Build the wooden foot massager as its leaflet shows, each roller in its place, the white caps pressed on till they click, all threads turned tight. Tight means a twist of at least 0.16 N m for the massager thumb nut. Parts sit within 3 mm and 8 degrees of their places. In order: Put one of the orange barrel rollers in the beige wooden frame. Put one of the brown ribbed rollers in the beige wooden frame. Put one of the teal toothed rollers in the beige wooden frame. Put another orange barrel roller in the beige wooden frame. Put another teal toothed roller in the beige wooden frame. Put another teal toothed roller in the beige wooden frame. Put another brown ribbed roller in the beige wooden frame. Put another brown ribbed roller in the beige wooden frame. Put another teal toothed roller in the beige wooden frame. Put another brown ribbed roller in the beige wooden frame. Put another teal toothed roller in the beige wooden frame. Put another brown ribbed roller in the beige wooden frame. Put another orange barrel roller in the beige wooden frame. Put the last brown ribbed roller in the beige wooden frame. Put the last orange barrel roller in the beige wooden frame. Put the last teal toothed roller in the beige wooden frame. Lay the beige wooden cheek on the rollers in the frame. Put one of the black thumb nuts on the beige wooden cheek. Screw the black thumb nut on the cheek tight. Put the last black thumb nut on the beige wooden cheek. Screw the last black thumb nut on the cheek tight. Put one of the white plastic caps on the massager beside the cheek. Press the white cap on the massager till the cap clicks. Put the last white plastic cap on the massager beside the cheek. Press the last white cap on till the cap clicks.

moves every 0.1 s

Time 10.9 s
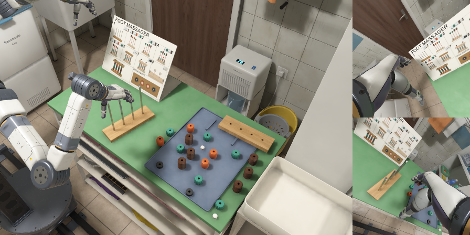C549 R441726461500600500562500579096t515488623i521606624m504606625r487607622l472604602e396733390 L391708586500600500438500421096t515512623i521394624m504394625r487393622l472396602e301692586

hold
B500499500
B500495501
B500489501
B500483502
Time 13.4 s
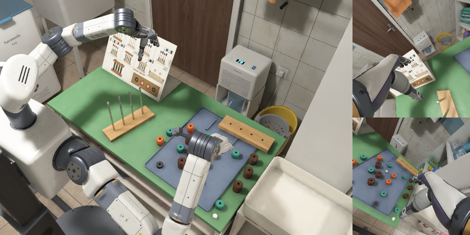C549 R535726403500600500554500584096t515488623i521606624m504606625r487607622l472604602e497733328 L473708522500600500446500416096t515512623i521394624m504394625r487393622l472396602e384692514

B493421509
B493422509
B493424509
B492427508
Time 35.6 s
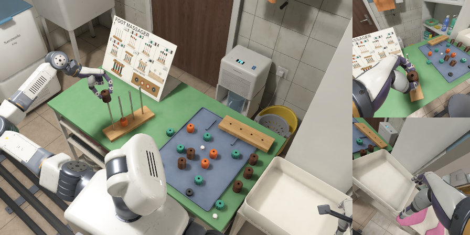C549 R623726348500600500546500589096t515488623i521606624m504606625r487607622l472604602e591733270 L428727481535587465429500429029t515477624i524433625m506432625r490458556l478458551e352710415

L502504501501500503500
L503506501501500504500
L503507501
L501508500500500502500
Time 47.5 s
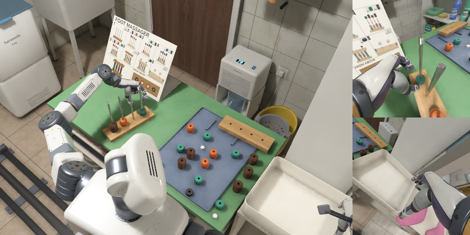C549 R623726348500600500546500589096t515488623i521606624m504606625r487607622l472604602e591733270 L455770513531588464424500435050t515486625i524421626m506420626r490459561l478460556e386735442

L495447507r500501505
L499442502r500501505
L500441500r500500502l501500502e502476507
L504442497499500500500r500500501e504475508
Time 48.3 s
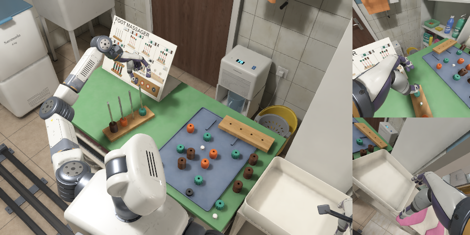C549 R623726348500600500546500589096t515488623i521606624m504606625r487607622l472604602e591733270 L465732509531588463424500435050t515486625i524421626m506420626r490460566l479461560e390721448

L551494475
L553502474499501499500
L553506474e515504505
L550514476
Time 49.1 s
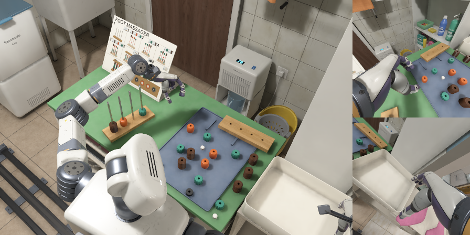C549 R623726348500600500546500589096t515488623i521606624m504606625r487607622l472604602e591733270 L501746492531587462423500436050t515486625i524421626m506420626r490460566l479461560e401728451

L530548485
L530548485
L529547486500500499500
L524546488e513519497
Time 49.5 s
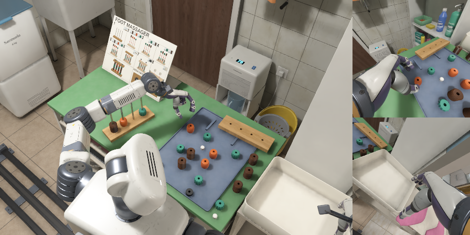C549 R623726348500600500546500589096t515488623i521606624m504606625r487607622l472604602e591733270 L513765486532587462423500436050t515486625i524421626m506420626r490460566l479461560e407737450

L518542491e511516497
L510536495e506513496
L505529497
L501517500
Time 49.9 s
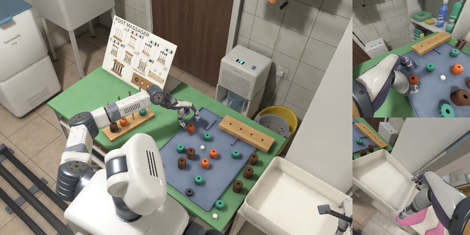C549 R623726348500600500546500589096t515488623i521606624m504606625r487607622l472604602e591733270 L517778484532587462423500436050t515486625i524421626m506420626r490460566l479461560e410743448

hold
hold
hold
L500508500t500495500i500505500m500506500
L500515500
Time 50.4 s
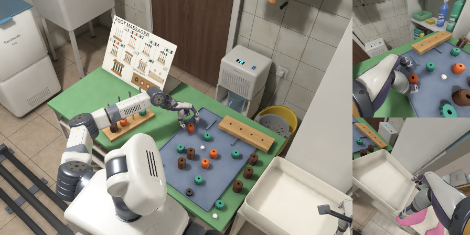C549 R623726348500600500546500589096t515488623i521606624m504606625r487607622l472604602e591733270 L517780484532587462423500436046t515484625i524423626m506423626r490460566l479461560e410744448

L500517500t500495500i500506500m500506500
L500512501t500495500i500506500m500506500
Lt500495500i500506500m500506500
Lt500495500i500506500m500506500
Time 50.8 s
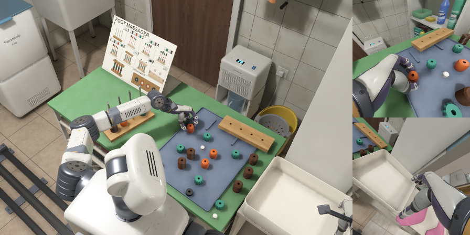C549 R623726348500600500546500589096t515488623i521606624m504606625r487607622l472604602e591733270 L517785485532587462423500436032t515478625i524430626m506431626r490460566l479461560e411746447

L500500499t500495500i500506500m500506500
Lt499500500i500506500m500501499
Li500507500
Lt500493498i499502499m500504498
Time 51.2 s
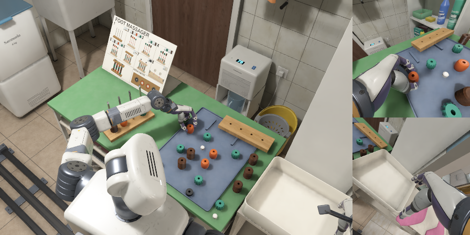C549 R623726348500600500546500589096t515488623i521606624m504606625r487607622l472604602e591733270 L517785484532587462423500436030t515479625i524436626m506432625r490460566l479461560e410746447

Lt501486497i499503498m500507498r500500498l500500498
L500499500t501487498m500506499r500500497
L500490501t501488498i499505499m500506499l501500497
L499479501i499506499m500507498r500500497
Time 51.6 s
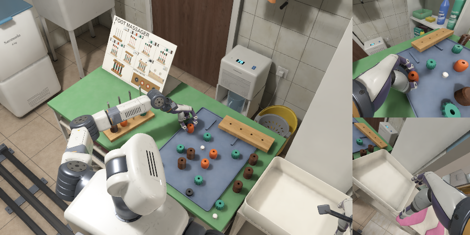C549 R623726348500600500546500589096t515488623i521606624m504606625r487607622l472604602e591733270 L517782485532587462423500436028t515476625i524434626m506432626r490460563l479461557e410746447

L494466501t501488497m500508497r500500497l501499497
L485459501
L472456502m500508497r500500497l500500498
L461459503t501487497l500500498
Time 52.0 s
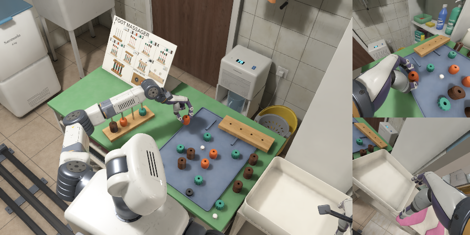C549 R623726348500600500546500589096t515488623i521606624m504606625r487607622l472604602e591733270 L510767485532587462424501435027t515476625i524435626m506433626r490460560l479460554e405740448

L455461503t501486497i499506498m500508497r500499497l500500498e463479496
L455462503499500500500t501485497i499507498m500509497l500499498
L455460503t501484496r500499498l500499498
L455461503r499499498
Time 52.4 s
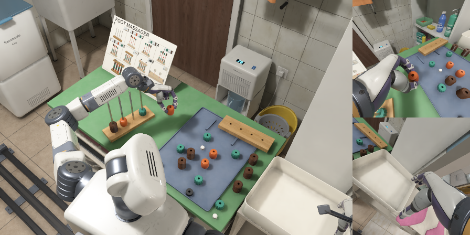C549 R623726348500600500546500589096t515488623i521606624m504606625r487607622l472604602e591733270 L492752486533587462424500435027t516476625i524435625m506433626r490459557l479459552e391732446

L455461503l500499499
L455461503
L455462505r500498499
L454464507
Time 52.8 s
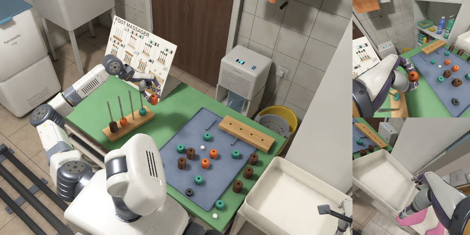C549 R623726348500600500546500589096t515488623i521606624m504606625r487607622l472604602e591733270 L474737487533587462424500435027t516476624i524435625m506433626r490458556l478458551e381726442

L452469512
L452475517
L453482522e490488495
L458490524
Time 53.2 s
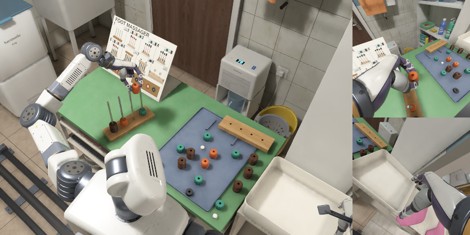C549 R623726348500600500546500589096t515488623i521606624m504606625r487607622l472604602e591733270 L456728494533587462424500435027t516476624i524435625m506433626r490457556l478458551e375721439

L470501519
L483509512
L493510506
hold
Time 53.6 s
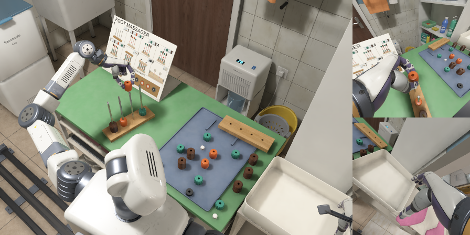C549 R623726348500600500546500589096t515488623i521606624m504606625r487607622l472604602e591733270 L449730498532586462424500435027t516476624i524435625m506433626r490457556l478458551e374720438

hold
hold
L500502500502500500500
L500504501503500499500
L500506501503500498500
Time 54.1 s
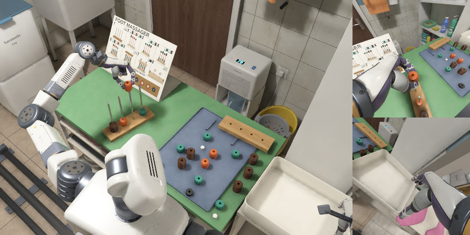C549 R623726348500600500546500589096t515488623i521606624m504606625r487607622l472604602e591733270 L449731498533587464424502435027t516476624i524435625m506433626r490457556l478458551e373721438

L500506501502500498500m500510496
L500508501502500499500
L500510501
L500518500
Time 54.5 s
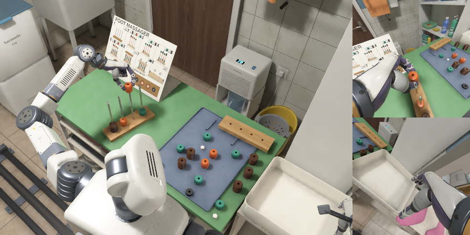C549 R623726348500600500546500589096t515488623i521606624m504606625r487607622l472604602e591733270 L449734499534588466424505436027t516476624i524435625m506433626r490457556l478458551e372722436

L500527500
L500540500
L500551500
L500558500
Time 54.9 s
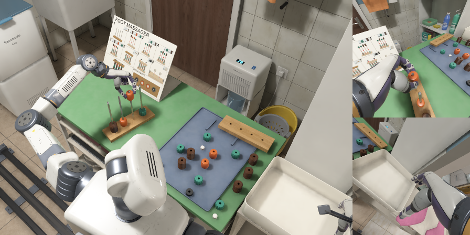C549 R623726348500600500546500589096t515488623i521606624m504606625r487607622l472604602e591733270 L449748499534588466424505436027t516476625i524435625m506433625r490457556l478458551e370725434

L500558500
L500556500e499513495
L499553500e501512497
L500543500e502510498
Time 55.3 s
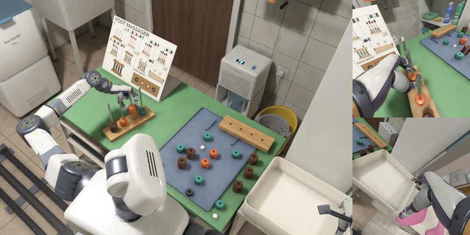C549 R623726348500600500546500589096t515488623i521606624m504606625r487607622l472604602e591733270 L449770499534587466424505436027t516476625i524435625m506433625r490457556l478458551e370731432

L500531500
L500515500
hold
hold
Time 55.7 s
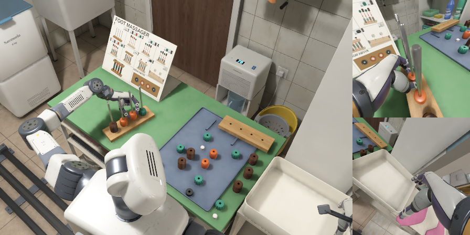C549 R623726348500600500546500589096t515488623i521606624m504606625r487607622l472604602e591733270 L449778499534587466424505436027t516476625i524435625m506433625r490457556l478458551e370733432

hold
hold
hold
L499499501
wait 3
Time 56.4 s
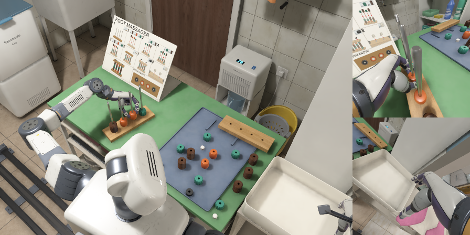C549 R623726348500600500546500589096t515488623i521606624m504606625r487607622l472604602e591733270 L449778499534588466424505436027t516476625i524435625m506433625r490457556l478458551e370733432

Lt500492498i500503499m500505498
L500501500t499500500i500501500m500501500
L500500500t500502500i500498500m500498500
L499498501t500504500i500496500m500496500
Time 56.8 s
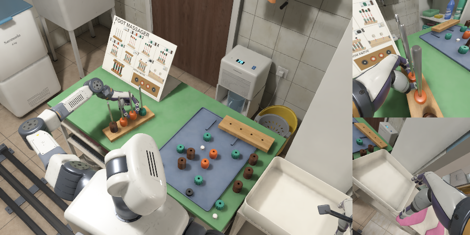C549 R623726348500600500546500589096t515488623i521606624m504606625r487607622l472604602e591733270 L449778499534588466424505436031t516478625i524434626m506431626r490457556l478458551e370733432

L495491505t500509500i500487500m500489500r500501502l500501501
L491483511t500509500i500487500m500489500r500504503l500502504
L487473516t500505500i499491500m500493500r500501505l500501503
L486464517r500501503l501501505
